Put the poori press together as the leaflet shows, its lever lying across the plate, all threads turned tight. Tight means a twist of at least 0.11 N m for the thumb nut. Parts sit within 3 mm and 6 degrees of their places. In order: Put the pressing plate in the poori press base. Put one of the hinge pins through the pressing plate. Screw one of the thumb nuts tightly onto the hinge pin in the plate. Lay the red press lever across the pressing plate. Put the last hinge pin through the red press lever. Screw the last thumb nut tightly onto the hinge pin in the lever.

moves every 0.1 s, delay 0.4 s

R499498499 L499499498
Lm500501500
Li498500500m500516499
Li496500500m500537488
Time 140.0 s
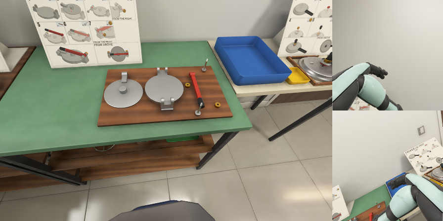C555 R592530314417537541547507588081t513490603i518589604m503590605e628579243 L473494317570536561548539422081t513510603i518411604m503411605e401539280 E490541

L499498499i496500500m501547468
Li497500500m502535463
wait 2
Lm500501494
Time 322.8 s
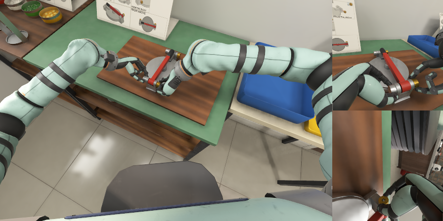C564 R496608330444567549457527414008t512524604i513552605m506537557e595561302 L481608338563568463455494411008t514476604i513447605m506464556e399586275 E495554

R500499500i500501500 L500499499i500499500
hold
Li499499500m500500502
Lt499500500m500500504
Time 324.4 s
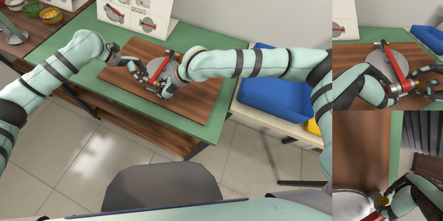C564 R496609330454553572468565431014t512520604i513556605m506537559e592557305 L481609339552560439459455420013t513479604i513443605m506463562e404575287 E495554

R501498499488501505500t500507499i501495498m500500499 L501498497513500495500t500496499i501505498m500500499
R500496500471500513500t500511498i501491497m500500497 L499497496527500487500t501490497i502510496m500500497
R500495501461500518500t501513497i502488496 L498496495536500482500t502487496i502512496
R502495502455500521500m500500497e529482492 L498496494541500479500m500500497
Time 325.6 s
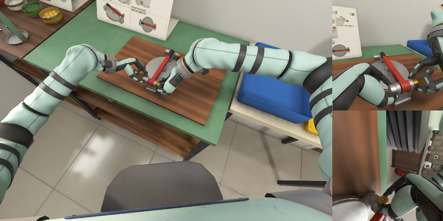C564 R496608330441568543456517412008t512524604i513552605m505537557e595564302 L481608338566569470455504411008t514475604i513446605m506463557e401593271 E495554

R499500496538500481500 L502499503465500517500
R499501495544500478500 L501500504460500520500
R499502494547499476500e485487511 L501500504457500522500
R499501496547499476500e476505510 L502500504457500522500
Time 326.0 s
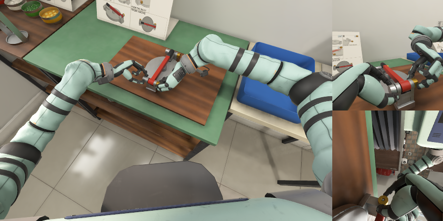C564 R496608330434568531455497411011t512521604i514553604m505537558e594571300 L481608338572567480456521413011t515477604i513445605m506463558e402598265 E495554

R499501498546500478500t501500500i499503501m500500505 L502500503460500521500t498501500m499500504
R499501498540501482500i499499501 L502500502466500519500t498499500
R499500498531501486500 L501499502474501515500t499494499i500506499
R499499498512501494500t500501500i500498500m500500501 L501498499491501505500t500488497i501511497m500500498
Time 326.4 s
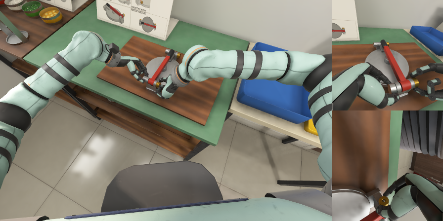C564 R496609330454553571467564430013t512520604i514553604m505537558e593561304 L481609338553560440459457420011t515477604i513444605m506463558e405578285 E495554

R500497499490501504500t500507499i500496499m500500499 L501498497511500495500t501487496i502512496
R501496500473501512500t501512498i501491497m500500497 L499497496526500488500
R501496501462500518500t501513497i502489496 L498496495535500483500t502487497i502512497m500500497
R502495502455500522500i502489496m500500497 L499496494540500479500e458539461
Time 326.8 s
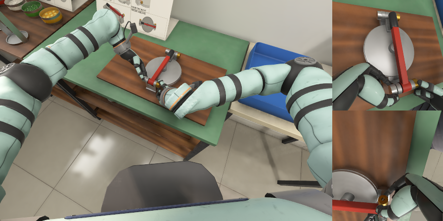C564 R496609330463516592489597479013t513520604i513554605m505537562e581568306 L481608339540534415478413455011t513477604i513445605m505463562e425565299 E495554

R503495504451500524500t501513496i501489496m500500497e524492491 L499497494544500477500i501512496m500500497e468549452
R503495505452500524500t501515496i501491497e514511490 L499498494543500477500
R503495506455501524500t502513497m500500498e504527490 L499498494541500478500t500489497i501511496m500500498
R502496506462501521500t501505499i501496499m500500499 L499499495535499482500t500495499i501505499m500500499
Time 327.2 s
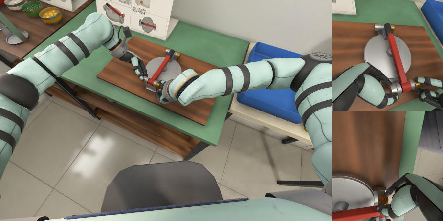C564 R496609329460540583475582448008t513523604i513552605m505537560e588562306 L481608339546553429466437430008t513476604i514446605m505463559e410571292 E495554

R502497504470500517500t500498500i500499500m500500501 L499500496528499486500t501500500i501500500m500500501
R501499501489500507500t500497500i500500499 L500500498511500494500t501501500i501499500
R499499499511500496500t500497500i500500499 L501500500490500504500t500502500i500499500
R499500497528500486500m500500501 L502499502474500512500t500502500i500498500
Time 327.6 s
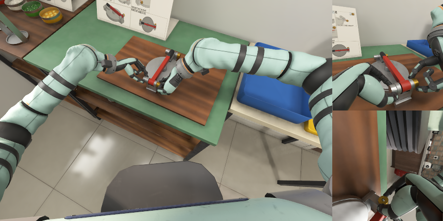C564 R496608330441569542456516412008t512524604i513552605m505537557e596564301 L481608338566568469455504411008t513475604i513446605m505463556e400592271 E495554

R499501495538500481500t500499500 L503499503465500517500
R499501494544499478500t500501500i500499500 L502500504460500520500i500499500
R499502494547499476500t500501500 L501500504457500522500
R498501496547500477500i500501500 L501500504457500522500
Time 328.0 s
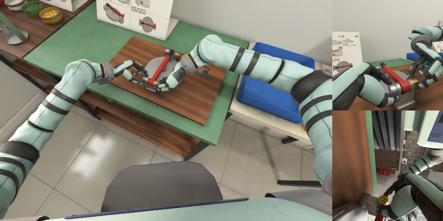C564 R496608331434568531455497411011t512521604i513553604m505537558e594569300 L481608338572567480456522413011t514477604i514445605m505463556e401597265 E495554

R498500497546500478500t501500500i499503501m500500504e469516510 L502500503459500521500t499499500i499501500m500500506
R499500498540501481500i499499501 L501500502466500519500t499495500i499505500
R500500498531501486500i500498501 L501499501474500515500t499499500
R500499498512501494500t500501500i500499500 L501498499491501506500t500498499i500502499
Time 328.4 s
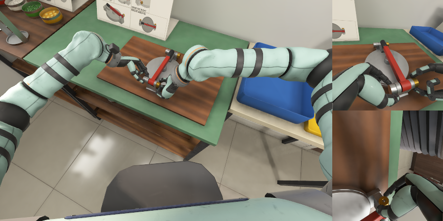C564 R496609330454553571467564430012t512521604i513553604m505537559e592557305 L481609338553561440459457420013t514479604i514443605m505463556e405577286 E495554

R500498499490501504500t500507499i501495498m500500499 L501498497511501495500t500493498i501505498m500500499
R500496501473500513500t501512498i502490497m500500497 L499497496526500487500t501488497i502510497m500500497
R501495501462500518500t501514497i502488496 L498496495535500483500t501487496i502511496
R502495502456500521500t501512497m500500497 L498496495540500480500t501487496i502511496m500500497
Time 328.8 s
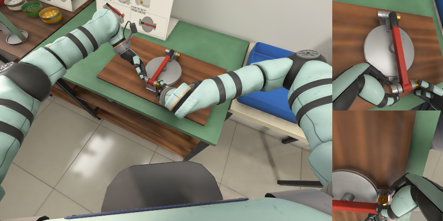C564 R496609329463516592489597479012t513521604i513554605m505537562e580564308 L481608339540534415478413455011t513477605i513445606m505463562e424564299 E495554

R502495503453500523500t501514496i501489496m500500497e524494490 L498496495543500478500i501512496m500500497e466546454
R502495505453501524500i501490497e516521487 L498497495543500478500t500488497
R503496506455501523500t502514496i502491497m500500498e506537487 L498498494541500479500i501511497m500500498
R502496505461500521500t501506499i501495499m500500499e498537490 L498499495535500481500t500494499i501506499m500500499
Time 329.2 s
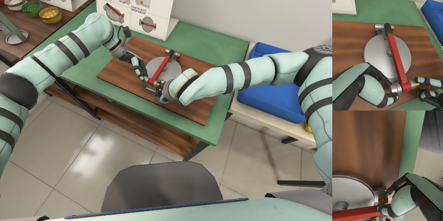C564 R496609329460540582475582448008t513524604i513552605m505537560e588558307 L481608339546553429466436431009t513476604i513447605m505463560e410570292 E495554

R501497504469500518500t500499500i500499499m500500501e492533492 L498500496528499484500t500501500i501500500m500500501
R501498503480500512500t500498500i500500499e492525494 L499501497519499490500i500499500
R501499501492500506500t500497500i500501499 Lt500501500
R500500500498500502500
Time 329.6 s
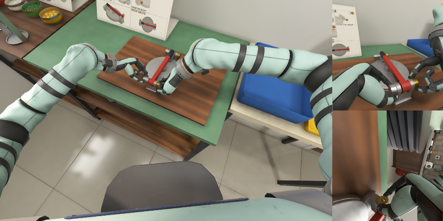C564 R496608330442569544456518412008t512524604i513552605m506537557e595563302 L481608338565569469455503411008t513475604i513446605m505463557e399590272 E495554

L500499500500500499500
Ri500499500 Li501501499
Lt500499499
R500498498507500497500 L501498499494500503500
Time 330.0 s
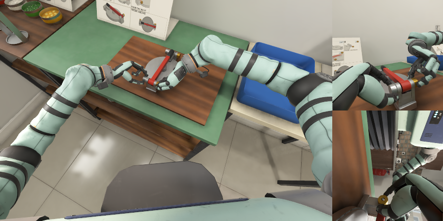C564 R496608331429567522456482412011t512522604i513554604m506537558e593573300 L481608338576564488458534416011t514477604i513444605m505463558e402601261 E495554

R500498496518500491500 L502498500484500508500
R499499495529499485500 L502498501474500513500
R499501495537499481500 L502498502466500517500t499498500m500500504
R499501494543500478500 L502499504460499520500t500494499i500505499m500500502
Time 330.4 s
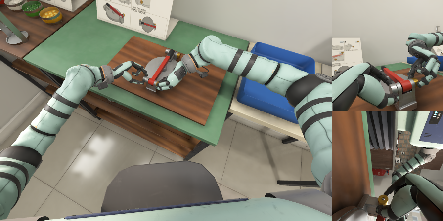C564 R496608331429567521456482412013t513520604i513555604m506537558e593573299 L481608338576564488458535416011t514477604i513445605m505463558e403601261 E495554

R499502494547499476500 L501500505457499522500t501489498i501510498m500500499
R499501495548499477500i500501500m500500501e477500511 L501500504457500522500
R499501497546500479500i499503501m500500504e471517508 L501500503459501521500t500491498i500507498m500500497
R499501498540501482500i499499501 L501499503465501519500t500488497i500508498m500500497
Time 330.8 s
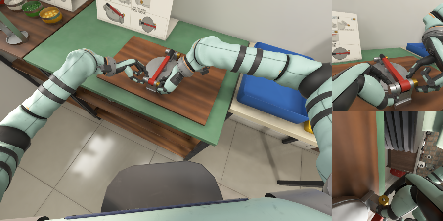C564 R496608330443566549458527413013t513520604i513554604m506537558e595563302 L481608338564567463455494411011t513477603i514444604m505463559e399588274 E495554

R499500498533501485500 L502500502473500515500i501509497
R499499499515501493500t500501500 L501499500489500506500t501487496i502511497m500500498
R500497499492501504500t500506499i501496499 L500497498509501496500m500500498
R501496500473501512500t501511498i502492497m500500498 L500496497525501488500t502487496m500500498
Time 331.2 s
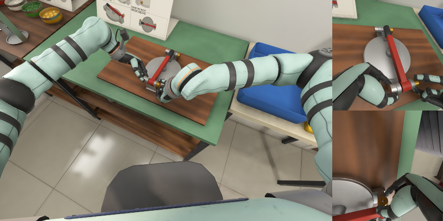C564 R496609330460534585479587455014t513520604i513555605m506537559e587561306 L481609338545547424468429437009t514476604i514446605m505463558e413569294 E495554

R501496501462500517500t501514497i502488496m500500497 L500496496535500483500
R502496502456500520500 L499496495540500480500
R503495503453500522500t501513497m500500497e524490491 L499496495542500478500e465544455
R503495505453501524500t502515496e516510490 L499496495542500478500e477551451
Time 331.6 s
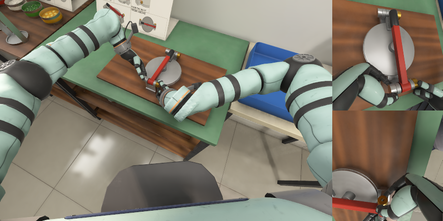C564 R496609329463519591487596475011t513521604i513554605m506537562e582565307 L481608339540538417476416451008t513475604i513446605m505463555e421565298 E495554

R502496506455501524500t503515496m500500497e507527490 L499497494541500478500e490552450
R502497505460500522500t502507498i501495498m500500499 L499499494536500481500t500494499i501506499
R501498504468500518500t501499500i500499499m500500501 L499501496529499485500t500501500i499500500
R500499502t501497501i500499500e493525494 Lt499502500i500499500
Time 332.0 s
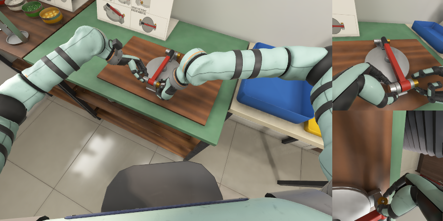C564 R496609329454554571467564430009t512523604i513551604m506537559e594557305 L481609338552563442460458419008t514475604i513446605m505463553e402578283 E495554

R499500499506500498500t501497501i500501500m500500502e499506498 L501501500494500502500t499502500i500498500
R499500497525500488500t501497500i500501500m500500501 L502500501477500510500
R499500496536500482500 L502499502467500516500
R499501494543500478500t500499500e497470511 L502499504461500520500
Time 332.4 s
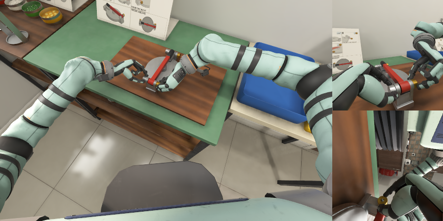C564 R496608330432568527456492411009t511524604i513553605m506537557e594568301 L481607338573566484457526413008t515475604i513445605m505463553e400597264 E495554

R499502494547499476500t500501500i500501500m500500501e487482512 L502499504457500522500
R499501495548499477500i500502500m500500502e478500511 L502499504456500522500
R499501497546500478500t501501500e471514509 L501500503459500521500
R499500498541501481500t501502500i500497501m499500503 L501500502464500519500t499502501i500505500m500500509
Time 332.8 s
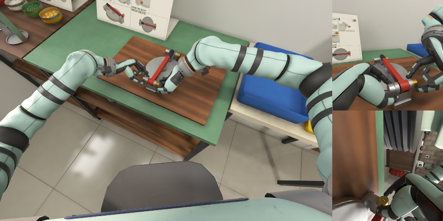C564 R496608330442566547457525413013t512520604i513555605m506537559e595563302 L481608338565568465456496410011t514477604i513443605m505463553e399587274 E495554

R499500498534501485500t501501500i500497501 L502500501471501515500t499497500i500504499
Ri500496500 L502499500487501507500t499492499i501509498m500500505
R500498499494501503500t500505499i500497499 L501497498508500497500t500487497i501512496m500500498
R500497500475501511500t501510498i501492497m500500498 L499497495523500489500t501487496i502512496m500500497
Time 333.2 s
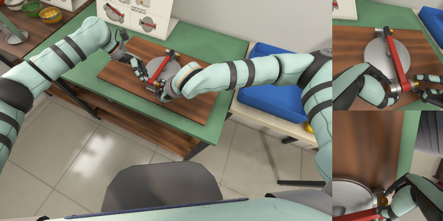C564 R496609329460535584479586454014t512520605i513556605m506537560e587561306 L481609338545548425468430436012t514477604i513443605m505463553e412568294 E495554

R501496501463500516500t501514497i502488496m500500497 L499496495533500484500t501487496i502513496m500500497
R502495502457500520500t502513496 L499496495539500480500m500500497
R503495503453500523500t503514496m500500497e525489491 L499497494543500478500
R503496506453500523500e517507490 L499499494543500478500t498490497m500500497
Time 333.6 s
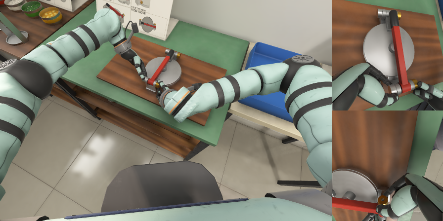C564 R496609329463519591487596475011t513522604i513554606m505537562e582565307 L481609339541537417476416451009t513476604i513447605m506464560e421564298 E495554

R502497508455501523500t507514496m500500497e506526490 L499500494541500479500
R501499508459501522500t506507499i500496499m500500499e498535491 L498501494537500481500t498495499i501507498m500500499e500552452
R500500507466500519500t503498501i499500500m500500501 L498503496531500484500t500501500i500499500m500500501
R498502505481500511500t503496501i500503500e491528495 L499504498517499491500t500503501i500498500
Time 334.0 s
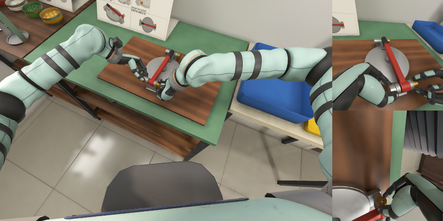C564 R496608329452557567465557426008t509523604i514550604m505537559e594557305 L481608339555564446459464416007t516474603i513446605m506463556e402576285 E495554

R496501502504501499500t502496501e497509498 L501503500496499501500t499503500i500497500
R496500498523501489500t501496500i500503500m500500501 L502501501478500510500t499502500m500500501
R497501496536500482500 L502499503468500516500
R498502495543500478500t500499500i499503501 L502499504461500519500
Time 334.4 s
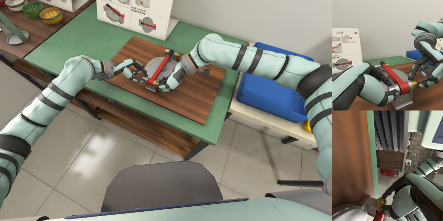C564 R497607330433568528456493410004t506526603i514549604m505537557e594568301 L480607338573566483456525414005t517472603i513446605m506463555e399596266 E495554

R498501494547499477500e489481511 L501499504457500521500
R499501495548499477500t501501501i499503501m500500501e480500510 L501500504457500522500
R499501497546500478500t502501501e472513509 L502500503459500522500
R499501498542501481500t504501501i499499501m500500503 L502500502464500519500t497501501i500502500m499500506
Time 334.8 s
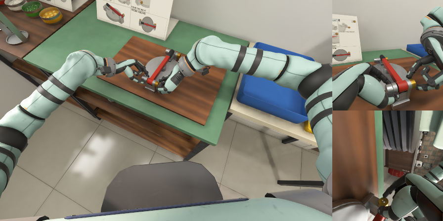C564 R496608330442567547457524413011t508521604i515552604m505537559e595564302 L481608338565568466455497411011t516476603i513443605m506463556e398587274 E495554

R499500498535501484500t504500500 L502500501471500515500t498496500i501508499m500500505
R500499498519501491500t503503500i499500500 L502500498484501509500t498495499m500500502e535497512
R500498499496501502500t502508498i501495498 L501498495504501499500t499493499i501510498m500500498
R501497499477501510500t501513497i501490497m500500497 L501497494522501489500t500492498i501511497
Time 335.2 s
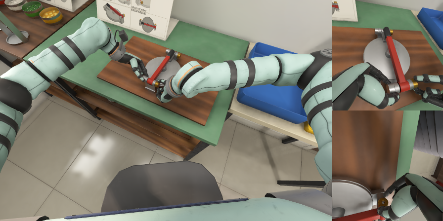C564 R496609330459537584478585452013t509521604i514555605m505537560e588562306 L481609339546549426468432435012t516477604i513442605m506463556e412568294 E495554

R501495500465500516500t501515496i502487496 L500497493533501483500t500491498i501510497m500500497e456528472
R501495501457500520500 L499498493539500480500t499490497i501509497
R502495503453500522500t503514496i501490497m500500497e526487491 L499497494542500478500t499489497i502511497m500500497
R502495505453500523500t506515496e517504490 L499498494543500478500t499488497
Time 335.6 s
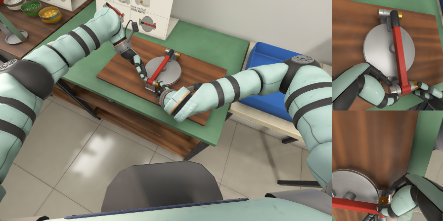C564 R496608329463518591488596476010t513524604i513554605m505537562e582566306 L481608339541537416477415452010t514477604i513445605m505464560e422564298 E495554

R502497508455501524500t505513497i500496499m500500497e508523490 L498499494542500478500i502513496m500500498
R501499508458501522500t504507499i500497499m500500499 L498501494538500480500t499494499i501507498
R500501508465501519500t502500500i500499499m500500501 L499503496532499484500t499500500i500501500m500500501
R499501506476501514500t502497501i500500499 L499504497523499488500t499503500i500498500
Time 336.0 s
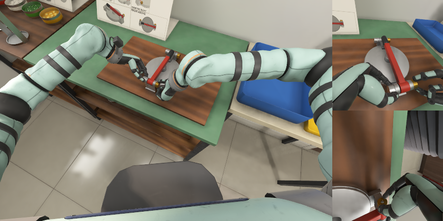C564 R496608329453556568466559427006t508524604i514548604m505537559e593557305 L481608339554564445459462417007t515475604i513446605m505464557e403579285 E495554

R498501503488501507500t502496501i500501500 L500503498512499494500t498503500
R498500502t502496500i500501500 L500501500504499498500i500499500
R499499501500500501500t501497500i500502500
Ri500502500
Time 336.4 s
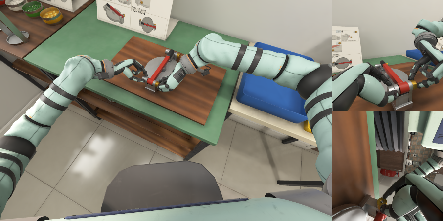C564 R497607330433569528456494410004t506526603i514549604m505537557e595568301 L481607338572567482456524413006t517473604i513447605m505464555e401598265 E495554

L499498499
R499499500
Lt500499500
Ri499502501 L499498499
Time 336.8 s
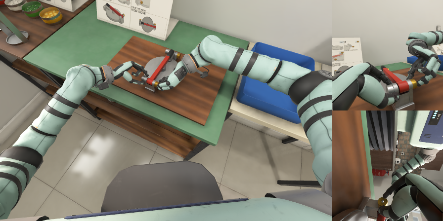C564 R496608330429567521457482412009t508522604i514550603m505537558e593571300 L481608338576564489458535416011t515477604i513444605m505464556e403602261 E495554

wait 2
Lt500499500
hold
Ri499503501
R497499500507502497500i500503501 L498498501495502502500
R494499499515504492500 L497498503490503505500
R493500498525503487500 L497498503483502509500t500498499
R495500496533501482500t505503501i499505502m500499505 L499498503478501512500
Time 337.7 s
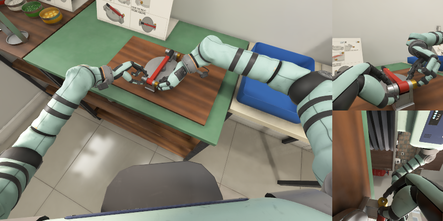C564 R496608330429567521457482412011t508521604i514551604m505537558e593571300 L481608338576564489459535416010t515477604i513444605m505464556e403602260 E495554

R497499496531500484500t505506501i499501502 L500498502480500511500
R499498497524500488500t504506500i499503500 L499498501485500509500t498502501i500502500m500500506
R500498498513500493500t501507500 L500498500491500505500t498494499i501509497
Rt501511497i501488497m500500499 Lt500481494i503522492m500499502
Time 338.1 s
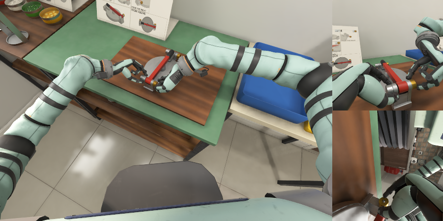C564 R495608331441568543453514413011t508521604i514552604m505537558e594566302 L480608339569567474454513412010t515476604i513444605m505464556e400595267 E495554

Rt503523491i504476491m500500497 Lt503471487i506531485m500500498
R500498499498500501500t504533483i506467484 Lt503473488i505528487
R500498499493500504500t503528486i505474487m500500497 Lt503474489m500500497
R500498501487500507500i505474486m500500497 Lt502477491i505526489
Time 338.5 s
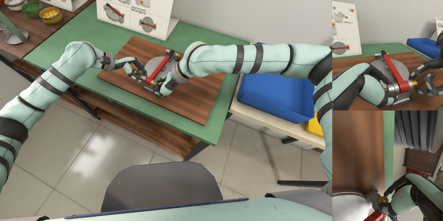C564 R495608330450561562457545422008t512526605i513556605m505536563e593556305 L480608339562568460454491412008t513475604i513445605m506464561e400586275 E495554

R501499502477500512500t503525486i505473485 Lt502479492i504523490m500500497
R501499503468500517500t504525486i505472484m500500497 Lt501482493i503520492
R500498503469500517500i506471483 Lt501486495i503516494m500500497
R499498502477500514500e491532493 Lt501488497i502514496
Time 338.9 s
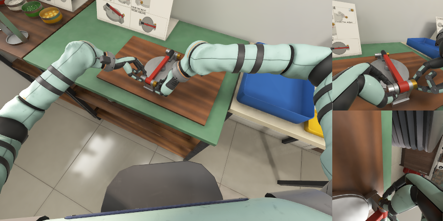C564 R495608330448563557456538418000t513532603i514550605m505536559e594556304 L479608339562568460453491412006t514474603i513446605m506464558e399586276 E495554

R499498501486500509500t506525486m500500498 Lt501490497i502512496
Lm500499499
Lt501490497i502511497
R498497499m500501499 Lt501488497i502512496
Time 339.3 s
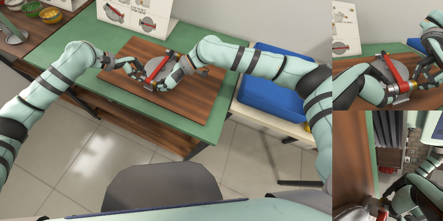C564 R495608330434569529453492412000t510533602i514551605m505536556e594566301 L479608339562568460453491412007t513474604i513446605m506464554e399586275 E495554

Rt506524487i505470482 Lt502484495i503517494
R495497500500501501500t506519491i504475487m500500501
R492497500501503500500t504504499i501490496m500499505
R492497500501503500500t503490502i499503499m500499507
R494497500502501500500t502487502i498507500m500499506
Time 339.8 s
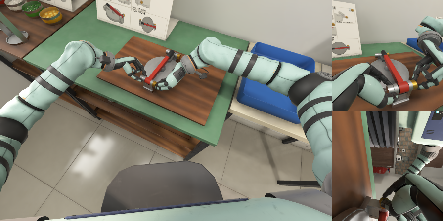C564 R495608331430568524453483414000t510534602i514551605m505537554e593572300 L479608339562568461453491412008t513475604i513446605m506463553e399586276 E495554

R495499500507500496500t501486502i498507500m500501504
R496500500514500492500t499486502i498508501m500500502
R497501498523500486500t497486502i499502500m500501501
R498500495530500482500t498499501i500499500 Lt503485496i502516495
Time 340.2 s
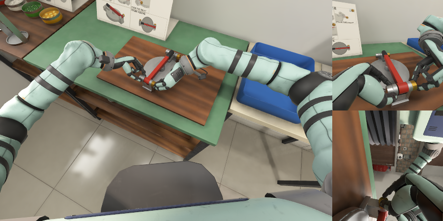C564 R494608331432568528450484415000t511533602i515551605m505536557e593571300 L479608339562568461454491412008t512474604i513446605m506463553e399586276 E495554

R500497495528500484500t499507500i500495500
R500497496521500488500
R500498499512500493500t500508499i500495500 Lt503488496i503513495
Rt500505500i500495500 Lt503491497i502511496
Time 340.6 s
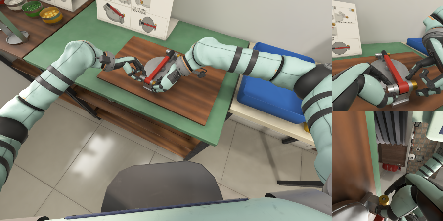C564 R493608331441568543449509414018t513518605i512559605m505536562e594565302 L479608339562568460453491412008t513475604i513446605m506463553e400586276 E495554

R501499499500500500500t501503499i501496499 Lt502492497i501509497
R501499499498500501500t502515495i503483494m500500498 Lt502490497i501511497
R502498500493500504500t503527488i505473487m500500497 Lt503483494i503517494
R502498501487500507500t504532484i506469483 Lt503482494i503518494
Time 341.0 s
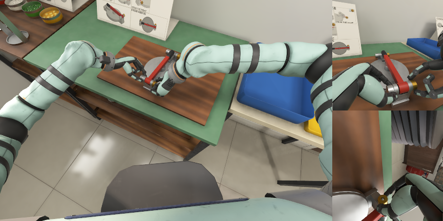C564 R493608331453561564454545423010t513524605i512555605m505537562e592555306 L479608339562568460453491412008t513474604i513446605m506463553e400586276 E495554

R503499501478500513500m500500497 Lt503482494i503519493
R503498502469500518500t504531485i506469483
R502498502471500518500m500500497 Lt503483494i503517494
R501498502478500515500t508530486 Lt503484495i503516495
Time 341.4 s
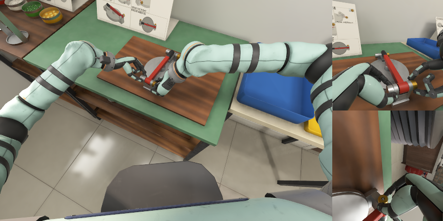C564 R493608331451563561453540421007t513526604i513553605m506537560e592556306 L479608339562568460453491412008t513475604i513446605m506463553e400586276 E495554

R500498501487500510500 Lt502485495i502515495
Rt511528486m500500498 Li502514495
R499498499499500501500 Lt502487496i502513496
R499501499499500500500 Lt503488496i502512496
